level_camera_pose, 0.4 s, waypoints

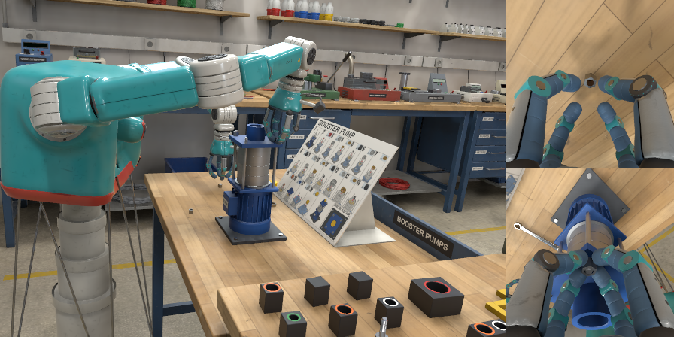R 79 231 1118, -14 99 6, -95 -12 -27, 10, tips 0 -12 123, 13 0 123, 0 12 123, -12 0 123. L -79 453 1497, 0 100 0, 27 0 -96, 28, tips 0 20 123, 21 0 123, 0 -21 123, -21 0 123. Base. Camera 498, 2 27 96, 100 -7 0
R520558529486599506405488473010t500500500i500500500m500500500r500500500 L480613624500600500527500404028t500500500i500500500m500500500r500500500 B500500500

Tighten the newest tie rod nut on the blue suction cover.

R520558529486599506417485554000t500517489i473500482m500474483r523500484 L480613624500600500527500404027m500500499
